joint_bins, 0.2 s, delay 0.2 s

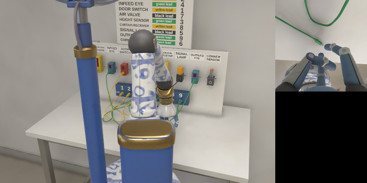R joints -12 14 -30 129 2 42 111, 370 -105 65, -8 -8 -99, -62 -78 11, 29, tips 0 29 102, 17 9 146, -17 9 146. Torso joints 510. Base. Camera -750 3 781, 91 2 -41, 2 -100 -2

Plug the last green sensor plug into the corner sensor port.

128 128 128 128 128 129 129 51 128 128 128 128 128 128 128 128 128 128 128 128 128
